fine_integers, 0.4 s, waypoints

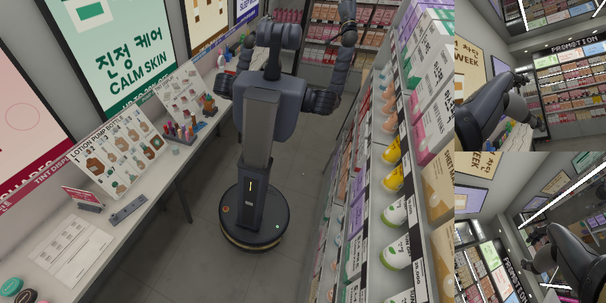R 610 -233 1437, 99 -12 10, -2 56 83, 40, tips 15 20 124, 23 74 125, 7 75 125, -10 40 66, -21 39 60. L 613 131 1294, 81 -41 -41, -51 -16 -85, 96, tips 15 12 123, 21 -106 124, 4 -106 125, -13 -107 122, -28 -104 102. Base. Camera -814 -148 1731, 64 27 -72, 36 -93 -3
60992,-23317,143735,7904,12845,7039,3969,1476,1978,12414,2346,7428,12537,658,7466,12486,-977,4041,6581,-2140,3870,5984,61317,13072,129445,-15901,17389,-14278,9600,1506,1203,12307,2108,-10569,12422,401,-10623,12529,-1250,-10690,12154,-2810,-10438,10221,0,0,0

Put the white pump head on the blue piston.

60807,-23197,143916,7892,12836,7033,3965,1461,1964,12414,2326,7412,12533,656,7471,12483,-979,4045,6594,-2118,3871,5986,61058,13186,129445,-15923,17324,-14253,9600,1506,1203,12307,2108,-10569,12422,401,-10622,12529,-1250,-10690,12154,-2810,-10438,10221,5092,-150,-613
